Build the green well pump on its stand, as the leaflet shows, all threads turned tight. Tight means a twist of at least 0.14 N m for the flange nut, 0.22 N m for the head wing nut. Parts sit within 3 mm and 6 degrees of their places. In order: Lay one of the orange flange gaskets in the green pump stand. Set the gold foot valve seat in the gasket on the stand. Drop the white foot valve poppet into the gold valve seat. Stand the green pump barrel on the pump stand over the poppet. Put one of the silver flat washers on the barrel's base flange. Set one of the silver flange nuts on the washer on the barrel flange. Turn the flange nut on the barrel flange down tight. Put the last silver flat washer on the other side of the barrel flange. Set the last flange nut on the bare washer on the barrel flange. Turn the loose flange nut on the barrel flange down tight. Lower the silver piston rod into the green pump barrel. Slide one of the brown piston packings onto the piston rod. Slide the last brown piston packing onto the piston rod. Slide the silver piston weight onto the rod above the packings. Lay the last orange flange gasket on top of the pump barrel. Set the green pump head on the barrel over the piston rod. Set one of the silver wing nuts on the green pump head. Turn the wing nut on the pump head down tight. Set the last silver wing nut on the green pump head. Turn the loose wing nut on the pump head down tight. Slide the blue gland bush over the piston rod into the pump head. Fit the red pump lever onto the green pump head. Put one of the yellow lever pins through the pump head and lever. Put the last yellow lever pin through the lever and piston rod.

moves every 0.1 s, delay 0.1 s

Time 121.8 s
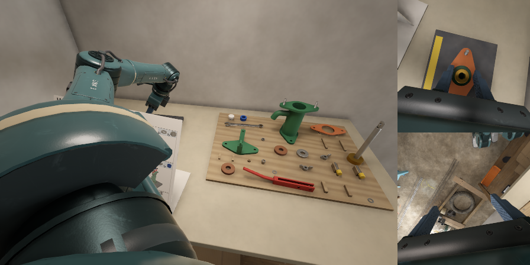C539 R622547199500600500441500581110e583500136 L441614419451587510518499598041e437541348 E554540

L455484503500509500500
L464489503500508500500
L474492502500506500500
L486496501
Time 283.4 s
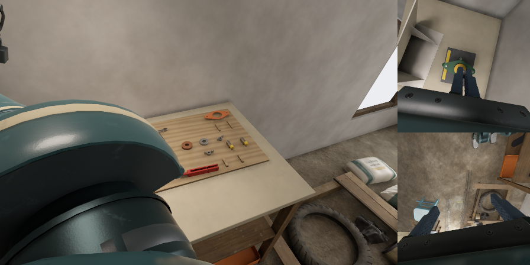C539 R623547199500600500441500581110e583500135 L353561369461591485463499593006e402516307 E554540

L500504499
L500504499
L501504500
L501505500
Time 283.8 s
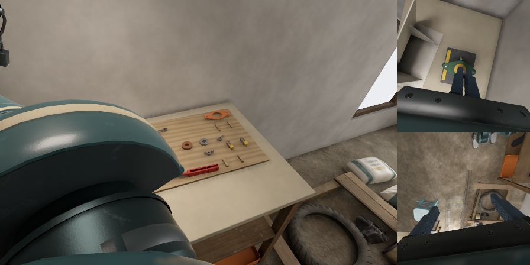C539 R623547199500600500441500581110e583500135 L353563369461591485463499593006e402517307 E554540

L501504500
L501504500
L501504500
hold
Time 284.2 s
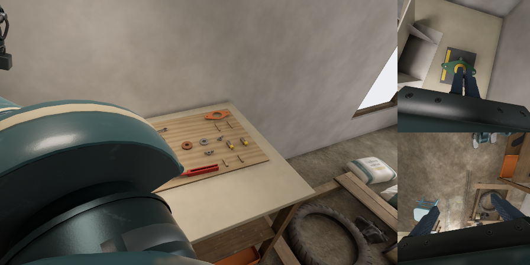C539 R623547199500600500441500581110e583500135 L353566369461591485463499593006e401518307 E554540

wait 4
L500498499
hold
hold
L500498500
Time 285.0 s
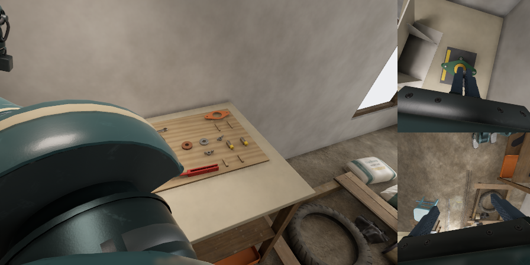C539 R623547199500600500441500581110e583500135 L353566369461591485463499593006e401518306 E554540

hold
L501499500
L501507500
L500517500
L500527500e496514500
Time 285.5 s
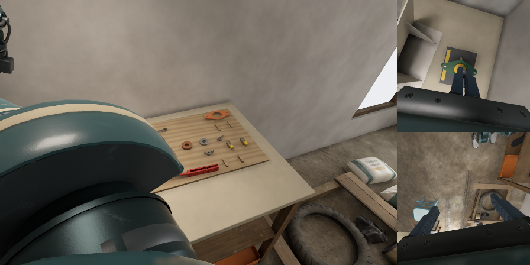C539 R623547199500600500441500581110e583500135 L353570369461591485463499593006e401519307 E554540

L501532500
L501535500
L501533500
L501528500
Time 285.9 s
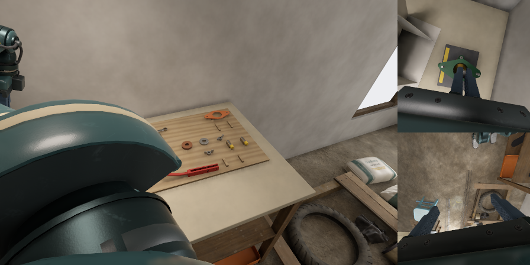C539 R623547199500600500441500581110e583500135 L353584369461591485463499593006e399525307 E554540

L501520500
L501510500
hold
hold
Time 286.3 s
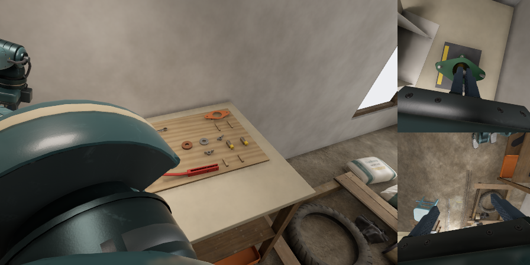C539 R623547199500600500441500581110e583500135 L353590369461591485463499593006e399527307 E554540

hold
L500499500500500500510
hold
hold
hold
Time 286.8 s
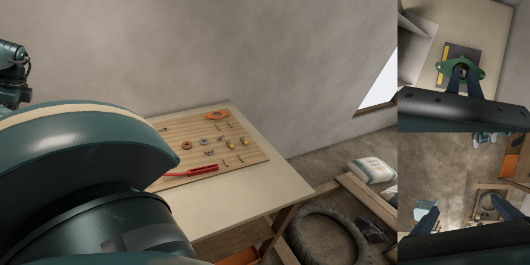C539 R623547199500600500441500581110e583500136 L353590369461591485463499593016e399527308 E554540

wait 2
L500500499
hold
L500490500
L501478501500500500540
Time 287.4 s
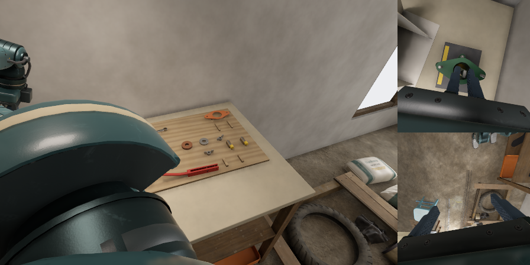C539 R623547199500600500441500581110e583500135 L353589369461591485463499593016e399526307 E554540

L513478503500502500540
L529487507500504501540e499492495
L545502512499505501540e500498499
L553516515499506501540
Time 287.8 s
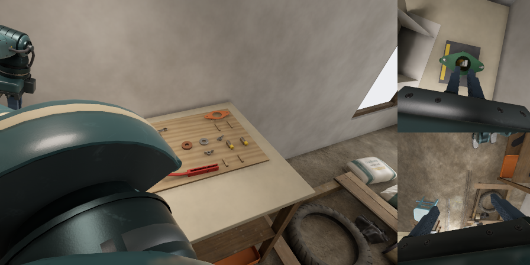C539 R623547199501600500441500581110e583500136 L364583372459590487467499595026e399523306 E554540

L557525516499507501537
L557527515500507501500
L557526515500507500500e507508517
L558526515500507500500e510511523
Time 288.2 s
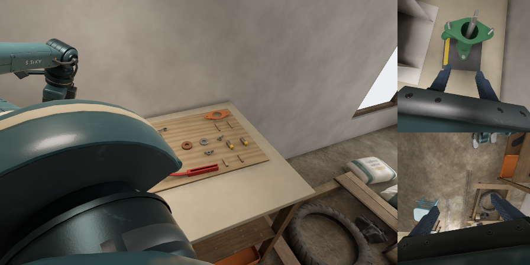C539 R623547199500600500441500581110e583500136 L388594379457590490477499597062e402525312 E554540

L559527516500507501500e513512526
L557527515500506501500
L557526515500506500500
L557526515499507500500
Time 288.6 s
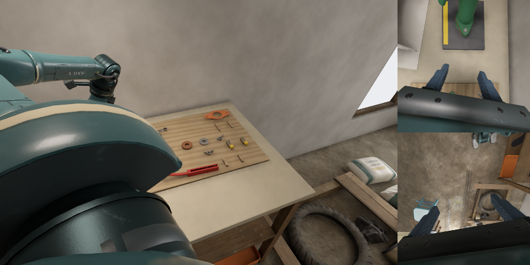C539 R623547199500600500441500581110e583500135 L412605385455589494486499599063e408529324 E554540

L558526516499507501500
L557526516500507501500
L557526515501507501500
L556526515500507501500
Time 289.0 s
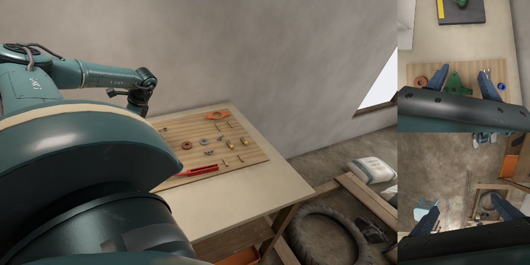C539 R623547199500600500441500581110e583500135 L436616392453588499496500600063e421537337 E554540

L557526516500507501500
L558526516500507501500
L558526515500507501500
L556525515501507501500e549521517
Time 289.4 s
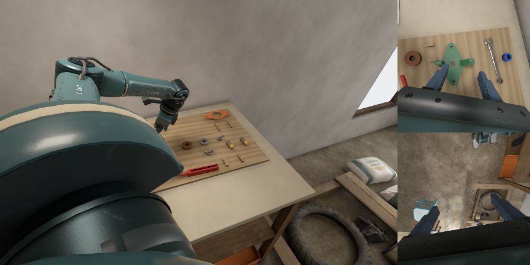C539 R623547199500600500441500581110e583500135 L460627398452588502506500600063e439547348 E554540

L553524514501506500500e552519515
L548521513501506500500
L537517510500505500500
L526512507500503500500
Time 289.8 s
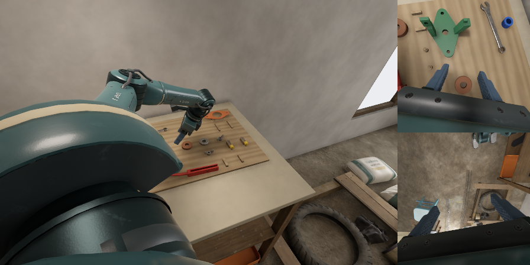C539 R622547199500600500441500581110e583500135 L480636403452587507514500599063e458555352 E554540

L515507504500502500500
hold
L500500501
hold
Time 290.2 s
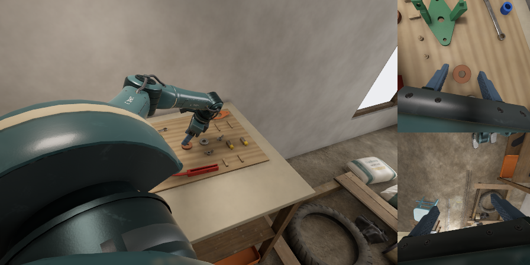C539 R623547199500600500441500581110e583500135 L484638405452587507516500599063e463557352 E554540

L500500500
L500508500501500500500
L500517501
L500522500
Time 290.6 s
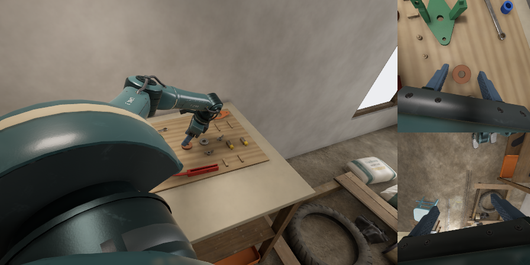C539 R623547199500600500441500581110e583500136 L484641405452587508516500599063e464558352 E554540

L500520500
L500512500
L500505500
hold
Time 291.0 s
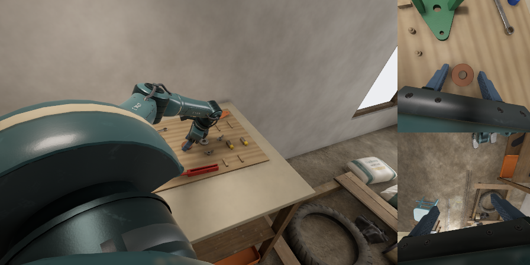C539 R623547199500600500441500581110e583500135 L484647405452587508516500599063e467562351 E554540

L500500500500500500480
hold
hold
hold
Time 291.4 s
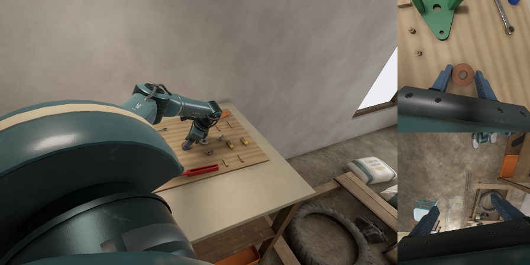C539 R623547199500600500441500581110e583500135 L484647405452587508516500599047e467562351 E554540

hold
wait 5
L500489500
L499476502
L495463508500503500500
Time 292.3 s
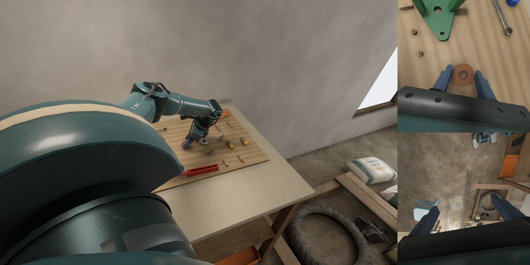C539 R623547199500600500441500581110e583500135 L484642405452587508516499599047e465559352 E554540

L491455514500507500500
L489448519500509500500
L488444522500510500500
L487443522500510500500
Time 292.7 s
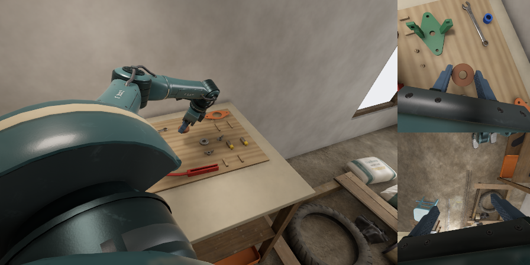C539 R623547199500600500441500581110e583500135 L480622412453587514528499596047e456550353 E554540

L487443522500510500500
L488449520500509501500
L490457518500508501500
L493467514500506500500
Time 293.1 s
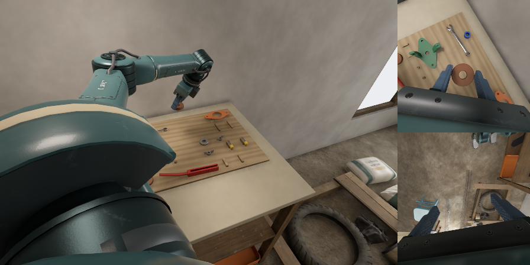C539 R623547199500600500441500581110e583500136 L475600421455587521540499592047e451543352 E554540

L494476510500505500500
L497487505
hold
hold
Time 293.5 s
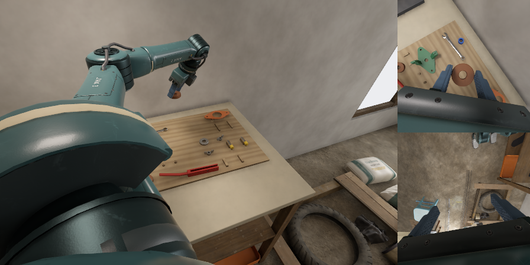C539 R623547199500600500441500581110e583500136 L473593423456587523544499590047e450541352 E554540

hold
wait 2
B501499503
B503498510
B506496522
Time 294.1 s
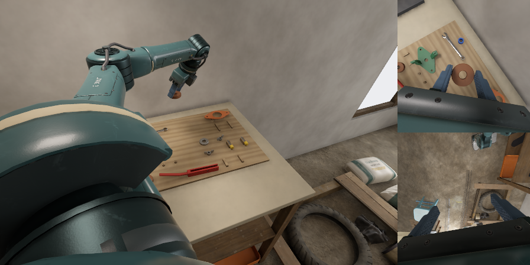C539 R623547199501600500441500581110e584500136 L473593423456587523544499590047e450541352 E554540

B509494534
B512491546
B515489555
L500500500 B517488564
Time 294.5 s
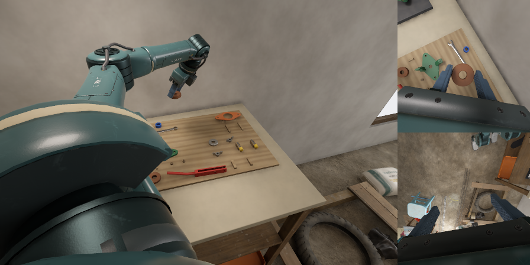C539 R623547199500600500441500581110e586500137 L473594423456587523544499590047e448541351 E554540

B519487570
B521486575
B522485579
B522485581
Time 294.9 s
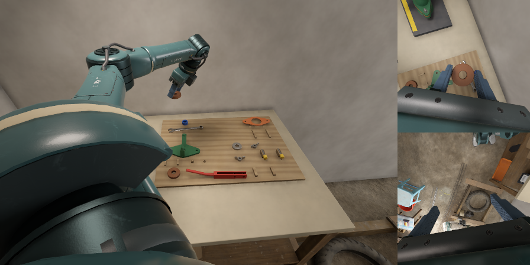C539 R623547199500600500441500581110e587500138 L473594423456587523544499590047e448541351 E554540

B522485581
B522486579
B521487575
B519488569
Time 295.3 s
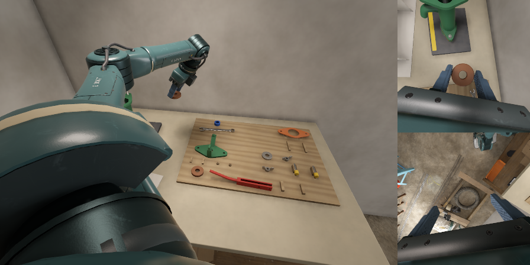C539 R623547199500600500441500581110e587500138 L473594423456587523544499590047e448541351 E554540

B516489560
B514490552
B511492542
B508494530
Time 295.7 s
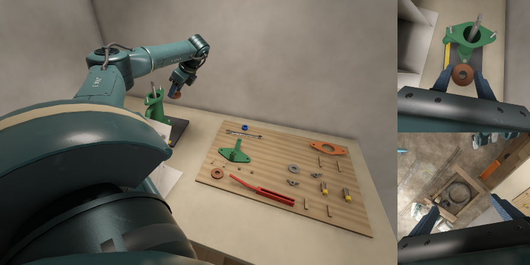C539 R623547199500600500441500581110e585500137 L473594423456587523544499590047e449541352 E554540

B505496518
hold
hold
hold
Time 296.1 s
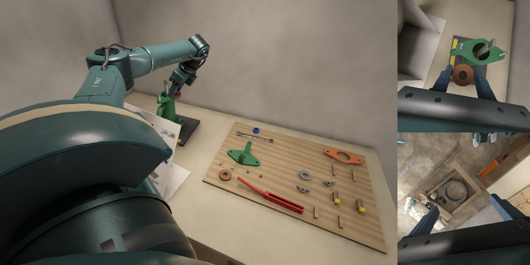C539 R622547199500600500441500581110e583500135 L473594423456587523544499590047e450541352 E554540

hold
hold
L500498501
L497489504500502500500
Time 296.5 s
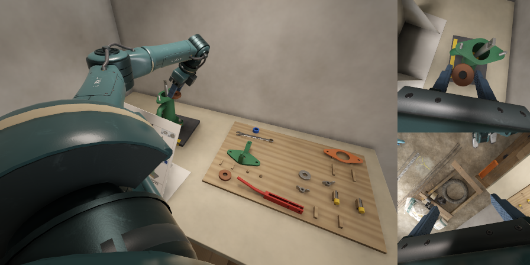C539 R623547199500600500441500581110e583500135 L473594423456587523544499590047e450541352 E554540

L494478509500504500500
L488467518500508500500
L483464526500512500500
L478473533500516500500
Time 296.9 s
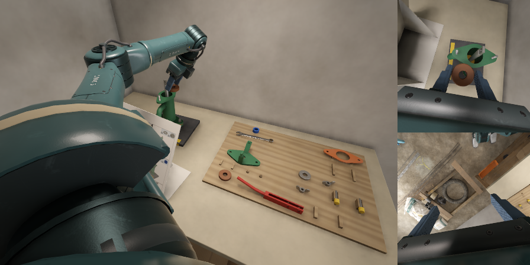C539 R623547199500600500441500581110e583500135 L469583429459587526552499586047e450538352 E554540

L478487535500516501500
L484503526501511501500
L493513514501506500500
L498512504501503500500
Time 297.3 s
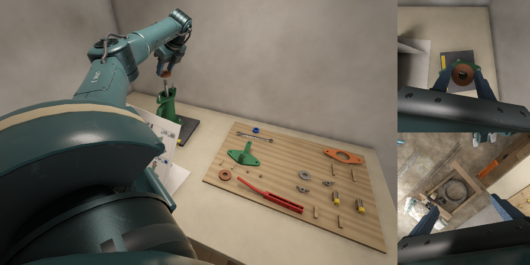C539 R623547199500600500441500581110e583500135 L462580441464587533567499575047e453538353 E554540

hold
hold
hold
hold
L501503501
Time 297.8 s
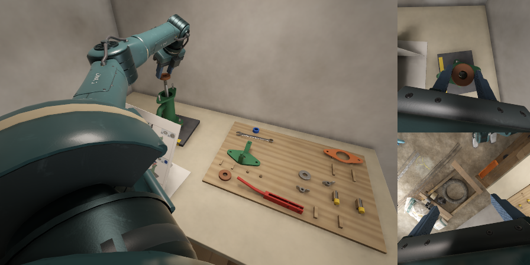C539 R623547199500600500441500581110e583500135 L461582441464587534568499573047e452539353 E554540

L501505501
L500506500499500500500
L500506500
L500506500
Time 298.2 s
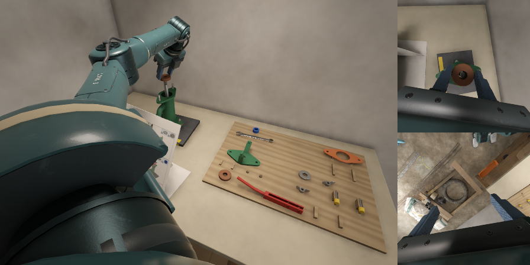C539 R623547199500600500441500581110e583500135 L461584441464587534568499574047e453539353 E554540

L500506500
L500506500
L500506500
L500506500
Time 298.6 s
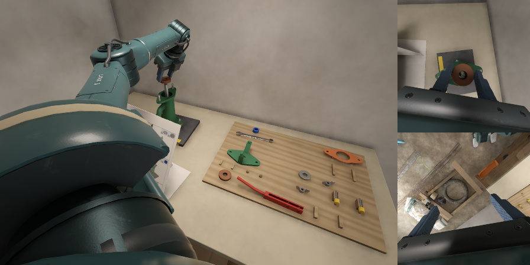C539 R623547199500600500441500581110e583500135 L462586441464587534568499573047e453540353 E554540

L500506500
L500505500
L500505500
L500506500
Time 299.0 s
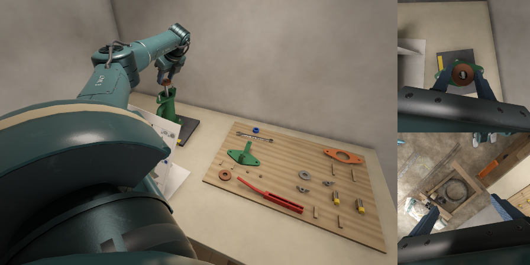C539 R623547199500600500441500581110e583500135 L462589441464587534568499573047e453541353 E554540

L500506500
L500506500
L500506500
L500506500
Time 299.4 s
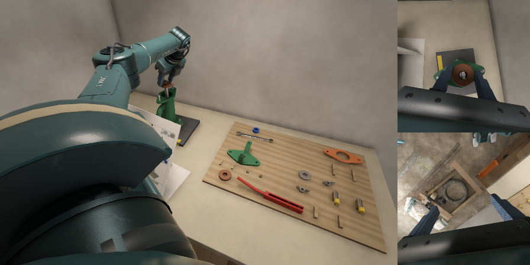C539 R623547199500600500441500581110e583500135 L462591441464587534568499574047e453542353 E554540

L500505500
L500505500
L500506500
L500506500
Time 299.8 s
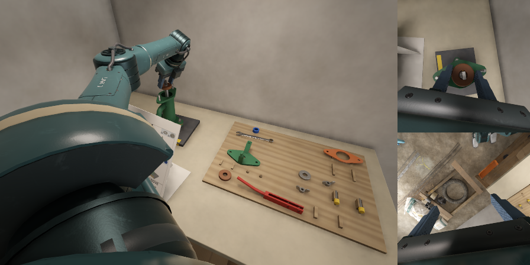C539 R623547199500600500441500581110e583500135 L462594441464587534568499574047e453542353 E554540

L500506500
L500506500
L500506500
L500506500
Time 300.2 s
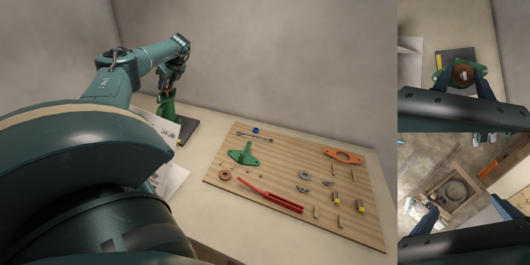C539 R623547199500600500441500581110e583500135 L462596441464587534568499574047e454543353 E554540

L500506499
L500506499
L500505500
L500506500
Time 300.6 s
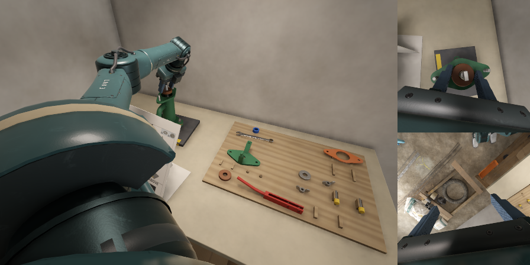C539 R623547199500600500441500581110e583500135 L462599441464587534568499574047e454544353 E554540

L500506500
L500506500
L500505500
L500504500
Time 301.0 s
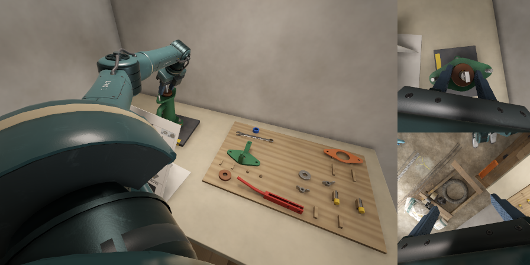C539 R623547199500600500441500581110e583500135 L462601441464587534568499574047e454545353 E554540

L500502500
hold
hold
L500500500500500500510
L500500500500500500509
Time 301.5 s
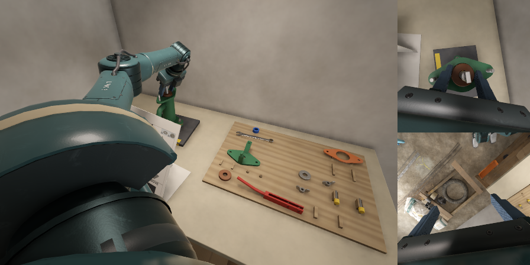C539 R623547199500600500441500581110e583500135 L462602441464587534568499574047e454545353 E554540

hold
hold
hold
hold
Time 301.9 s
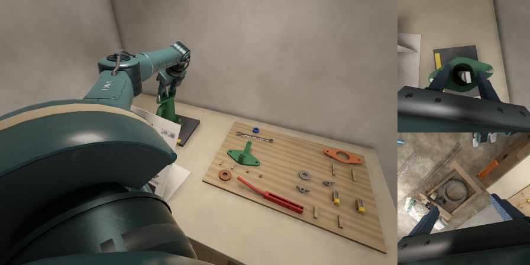C539 R623547199500600500441500581110e583500135 L462602441464587534568499574056e454545353 E554540

L500488500
L501473500500500500506
L502458498
L505452494500501500500
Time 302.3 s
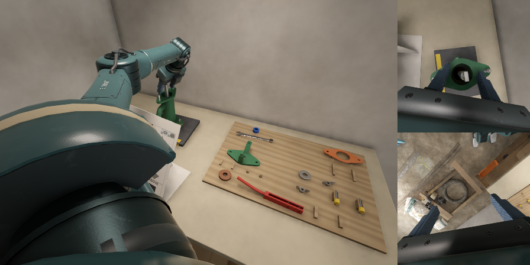C539 R623547199500600500441500581110e583500135 L462595441464587534568499573062e453542353 E554540

L515467481500504500500
L527490467500507500500
L533513459500508500500
L534528457500508500500
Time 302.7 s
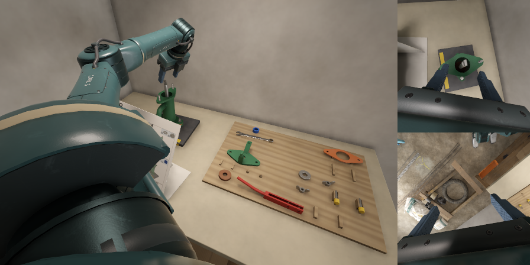C539 R623547199500600500441500581110e583500136 L470584432467587537573499568062e443540350 E554540

L535537456499508500500
L536539455499509500500
L535538456499509500500
L535538455499509500500e504504502
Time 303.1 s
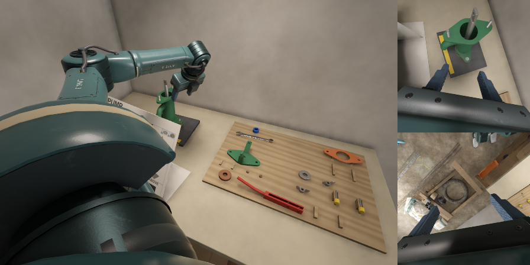C539 R623547199500600500441500581110e583500135 L485598414471587541581499559062e439542348 E554540

L535537455499509500500e508504503
L536537455500509500500e514507505
L536537456500509500500
L536537456499509500500
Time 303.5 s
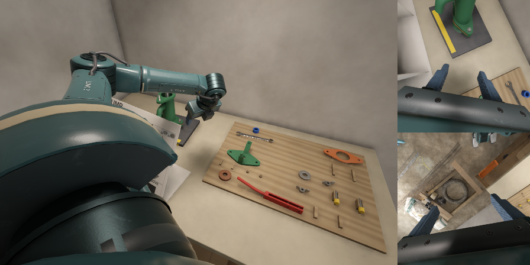C539 R623547199500600500441500581110e583500136 L499613395476586544588499548062e444545350 E554540

L535536457499509500500
L535536457500509500500
L532533460500508499500
L529530463499507500500e530516502
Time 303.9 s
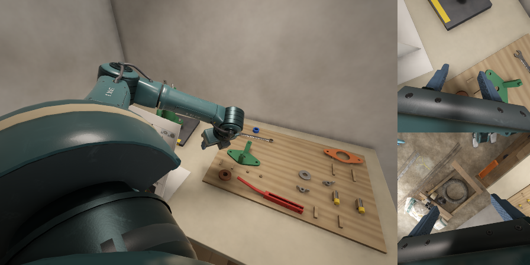C539 R623547199500600500441500581110e583500135 L514628377482587547593500536062e456553352 E554540

L523523471499506500500e525511501
L517516480500504500500
L509509489
L503504496500501500500
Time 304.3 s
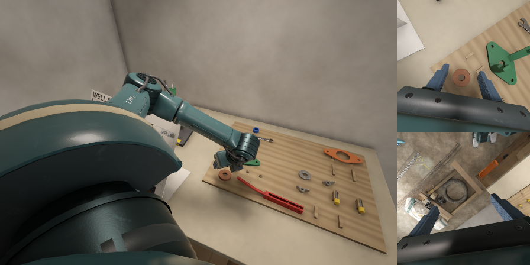C539 R623547199500600500441500581110e583500136 L523637366486587547596500529062e465557353 E554540

hold
hold
L499509500500500499500
L499519500
